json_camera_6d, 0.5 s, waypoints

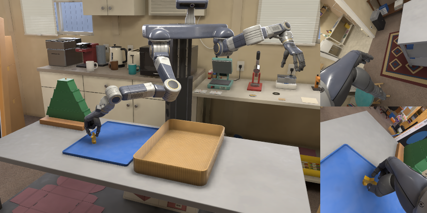R -332 135 1403, 0 95 31, -96 -9 27, 11, tips 15 28 124, 15 65 125, 6 43 75, -10 41 66, -22 39 60. L 735 -222 1600, 0 95 32, -32 -30 90, 96, tips 15 12 123, 21 -106 124, 4 -106 125, -13 -107 122, -28 -104 102. Base. Camera 629, 0 -95 -32
{"right": {"position": [-0.332, 0.135, 1.403], "rotation": [-0.282, 0.300, -0.911, -0.959, -0.092, 0.267], "gripper": 0.011, "thumb": [0.015, 0.028, 0.124], "index": [0.015, 0.065, 0.125], "middle": [0.006, 0.043, 0.075], "ring": [-0.010, 0.041, 0.066], "little": [-0.022, 0.039, 0.060]}, "left": {"position": [0.735, -0.222, 1.600], "rotation": [-0.946, 0.101, -0.307, -0.323, -0.301, 0.897], "gripper": 0.096, "thumb": [0.015, 0.012, 0.123], "index": [0.021, -0.106, 0.124], "middle": [0.004, -0.106, 0.125], "ring": [-0.013, -0.107, 0.122], "little": [-0.028, -0.104, 0.102]}, "base": [0.000, 0.000, 0.000]}

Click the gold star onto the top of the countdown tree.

{"right": {"position": [-0.331, 0.146, 1.407], "rotation": [-0.268, 0.293, -0.918, -0.963, -0.088, 0.253], "gripper": 0.011, "thumb": [0.015, 0.028, 0.124], "index": [0.015, 0.066, 0.125], "middle": [0.006, 0.043, 0.074], "ring": [-0.010, 0.040, 0.066], "little": [-0.021, 0.038, 0.059]}, "left": {"position": [0.736, -0.222, 1.600], "rotation": [-0.946, 0.104, -0.306, -0.323, -0.299, 0.898], "gripper": 0.096, "thumb": [0.015, 0.012, 0.123], "index": [0.021, -0.106, 0.124], "middle": [0.004, -0.106, 0.125], "ring": [-0.013, -0.107, 0.122], "little": [-0.028, -0.104, 0.102]}, "base": [0.000, 0.000, -0.001]}
